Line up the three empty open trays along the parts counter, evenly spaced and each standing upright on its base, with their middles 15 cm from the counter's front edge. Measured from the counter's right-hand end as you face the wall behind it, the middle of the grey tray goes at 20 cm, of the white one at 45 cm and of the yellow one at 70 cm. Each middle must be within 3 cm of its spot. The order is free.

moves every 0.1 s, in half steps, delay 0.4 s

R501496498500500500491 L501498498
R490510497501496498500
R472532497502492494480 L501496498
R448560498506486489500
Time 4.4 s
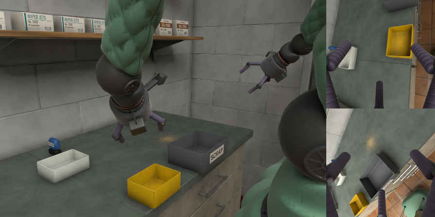C514 R586541516445565552581526552102e623441420 L483550406505563578598514483102e516448311

R431580499507480485484
R421594498507476483500
R416600498507474483485
R415602498507476483500
R413600497508476482486 L501498496
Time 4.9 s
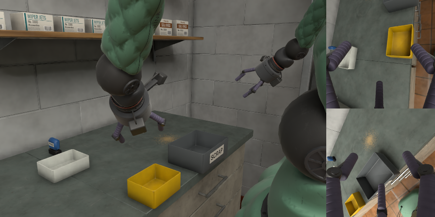C514 R579549516445567550578521559075e622445426 L483550406505563578598514483102e516448311

R415600496508476482500
R419596497507476483492
R430584496507478485500
R444566499506484489500
R463542498504490493500
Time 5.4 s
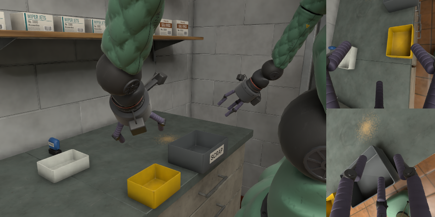C514 R562569516445571544569509572050e618456438 L483550406505563578598514483102e516448311

hold
hold
hold
hold
hold
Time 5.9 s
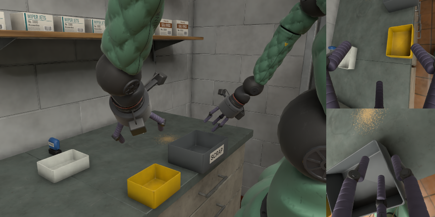C514 R549585516446575539560501580045e610469447 L483550406505563578598514483102e516448311

R501496498
R501494496
hold
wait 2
R501500498
R496518501
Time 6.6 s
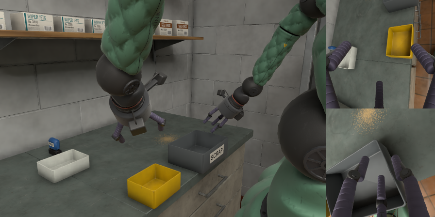C514 R549585515446574539559500580045e610470447 L483550406505563578598514483102e516448311

R492540504501498498500
R487558506
R487564506
R488560505
R491550503
R495530503
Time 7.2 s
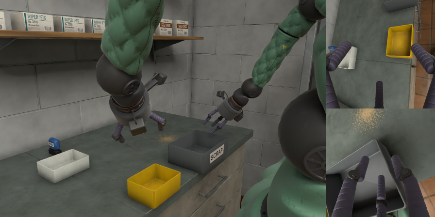C514 R548590516446575539559500581045e608474449 L483550406505563578598514483102e516448311

R498512499
hold
R501496498500500500460
R501496498500500500460
R501498498500500500460
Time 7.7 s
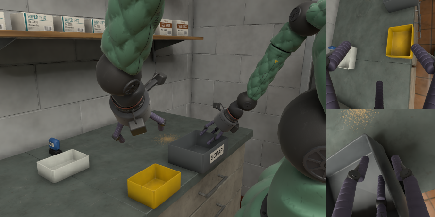C514 R546601517446575539559500581045e606483452 L483550406505563578598514483102e516448311

hold
R501496498500500500460
R501496498500500500468
hold
hold
R501494496
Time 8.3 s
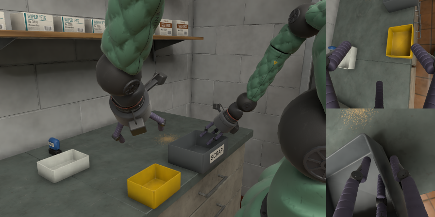C514 R546601517446575539559500581023e606483452 L483550406505563578598514483102e516448311

R501478496
R501460498
R501444498
R501442498
R499458496
hold
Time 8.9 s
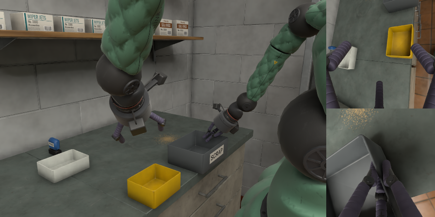C514 R546600517447575539559499581009e606482451 L483551406505563578598514483102e516448311

hold
hold
hold
hold
hold
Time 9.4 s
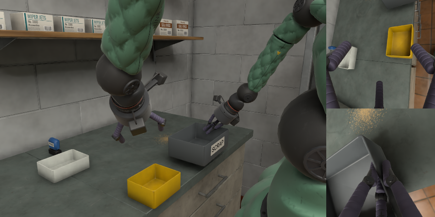C514 R546592517447575539559499581009e607476450 L483550406505563578598514483102e516448311

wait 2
R510492520
R522488549497502503500
R534486584
R543488608
R547490622
R550490625
R551490628
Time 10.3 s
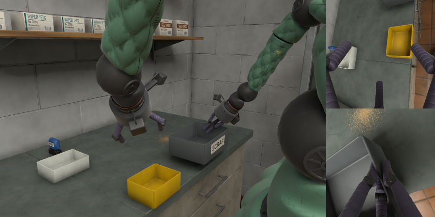C514 R548591522447575539559500581009e608475456 L483550406505563578598514483102e516448311

R551490628
R551492628
R549492627
R549492627
R550494625
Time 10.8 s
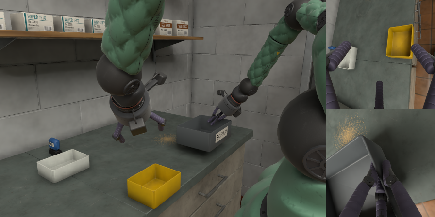C514 R557591549446575538559501581009e610479473 L483550406505563578598514483102e516448311

R548506618499502502500
R543520606
R531538579
R519546550
R510542522
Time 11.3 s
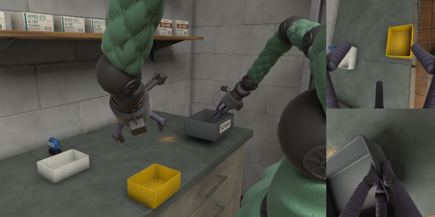C514 R566590574446575538559501581009e611491482 L483550406505563578598514483102e516448310

R504528508
R501512498
R499506496502500501536
hold
hold
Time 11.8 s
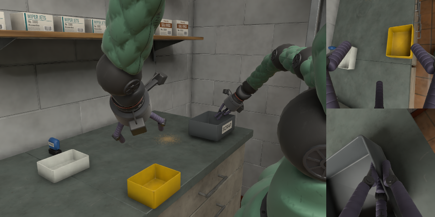C514 R572599591446575539559501581009e610513489 L483550406505563578598514483102e516448310

hold
R501498498
hold
hold
hold
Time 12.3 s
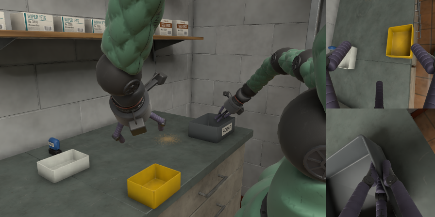C514 R573602591446575539559500580021e610516489 L483550406505563578598514483102e516448310

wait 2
R502472494 L500512500489488496493
R505446491 L501528503479478493487
R510412489 L501542504471468493500
R511396480498500499512 L501546504469464492482
R510388470 L501546504469462492500
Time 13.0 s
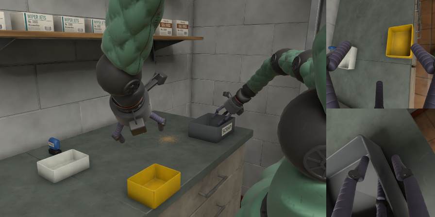C514 R573601591446574539559501580045e610516489 L483551406504564577598513484102e516448311

R508388456500500500527 L501546504471460493494
R503398444 L501546504474458496500
R503410438500500500522 L501546504478456497493
R502428442 L500546506482454498500
R501446452 L502548507486454498493
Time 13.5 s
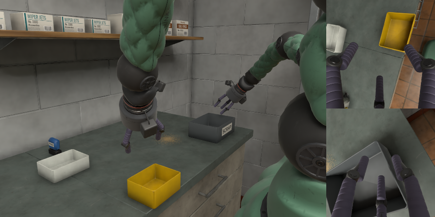C514 R574581587446575540560500580058e613496485 L483561408491579560600506508079e512446318

R499468470 L501548509492452499500
R499484485 L499548508497452501492
L499550508503452505500
L501552509509452505492
L501554511515454507500
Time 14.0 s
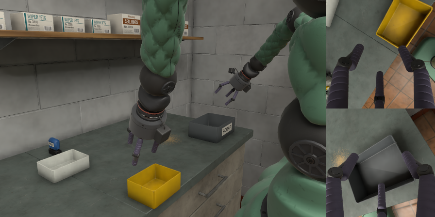C514 R575567577447575540560500580080e615479476 L483572410475587543592506540066e511451330

L501554511519456506493
L503554511523460507500
L503548511523464507500
L502532507517476506500
L501514503
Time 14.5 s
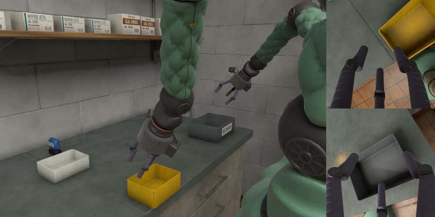C514 R575567577446575539560500580080e616479476 L483584413458583536572506569046e515464337

hold
hold
hold
hold
hold
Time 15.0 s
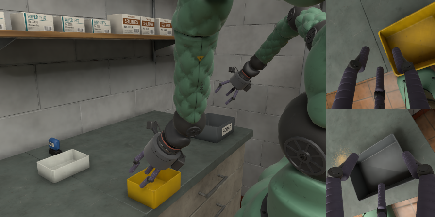C514 R575567577446575539560501580080e615479476 L483591415449578537559500580045e518473340

L499496496
L500496494
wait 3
L495520503
L489542507e482532530
L487564508e470546547
L486568510502502501500e469550545
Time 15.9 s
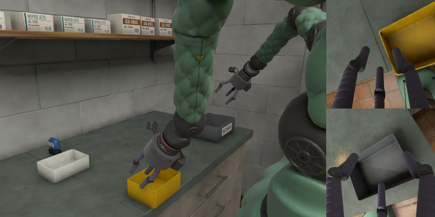C514 R575567577446575539560501580080e616479476 L483591414449578537560500580045e518473340

L489564509e472552541
L489552507e474542534
L494532504
hold
hold
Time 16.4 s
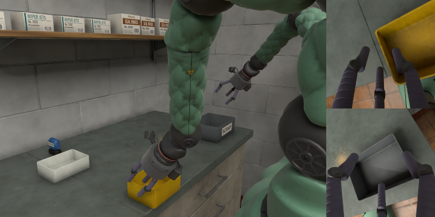C514 R575567577446575539560500580080e615479476 L480601417450578537560500580045e513481347

L501498496501500498460
L499498496501500498460
L499496496500500500460
hold
L501496498500500500460
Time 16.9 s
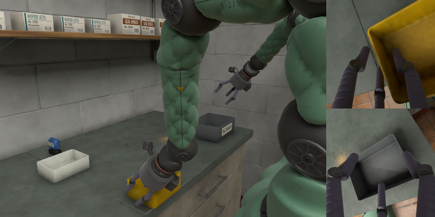C514 R575567577446575539560501580080e616479476 L479607418449577538560500580045e511484350

hold
hold
hold
L501494496
L501480496
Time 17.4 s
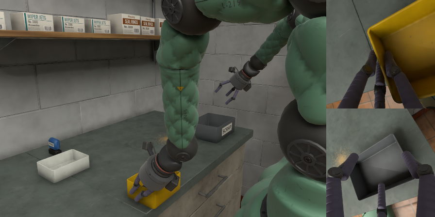C514 R575567577446575539560501580080e616479476 L479607418450578538560500580009e511484349

L501462498
L499448497
L499446497
L501460498
hold
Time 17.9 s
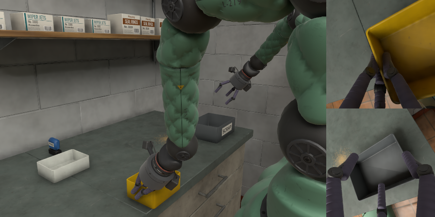C514 R575567577446575539560501580080e616479476 L480606417450578538560500580008e511484349

hold
hold
L498496520
L494494546
L489492579
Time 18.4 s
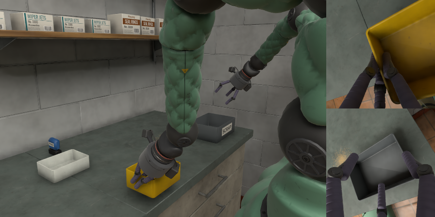C514 R575567577446575539560501580080e616479476 L479598418450578538560500580008e513477346

L487490599
L487492611
L488494614
L489506606502500501500
L489520593
L491536568
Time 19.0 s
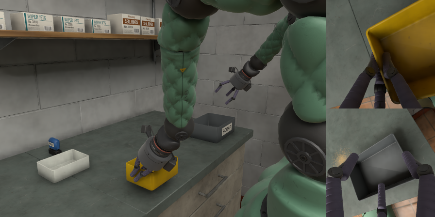C514 R575567577446575540560500580080e615479476 L478597429450578537560500580008e512479355

L495544542502500501500
L498540518
L501530504
L500518500
L499508497500500500537
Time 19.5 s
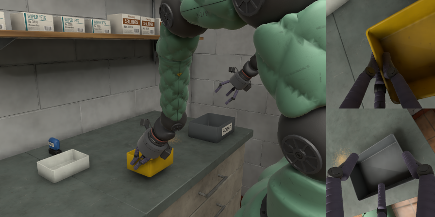C514 R575567577446575540560500580080e616479476 L475600451450578537560500580008e510486371

hold
hold
hold
hold
hold
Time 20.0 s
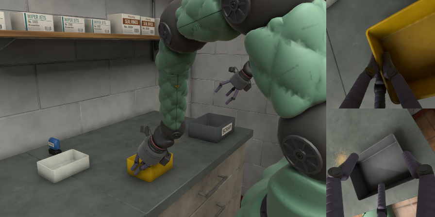C514 R575567577446575539560500580080e616478476 L475607454449578538560500580008e510492375

hold
hold
hold
hold
L498470499502500501500
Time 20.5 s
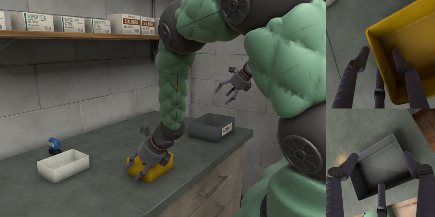C514 R575567577446575539560501580080e616479476 L474607454449578537560500580045e510492375

L493440502
L479406506503500503500
L463392505503500503500
L430406503503500503500
L398430497503500503500
L375464491503500503500
L365484490503500505500
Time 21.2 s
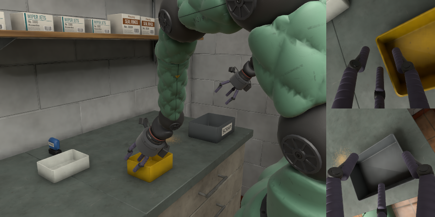C514 R575567577446575539560501580080e616479476 L472595455448577539560500580045e510484372

L363496487
L363500487503500505500
L364500486
L363502487503500503500
L363504487503500503500
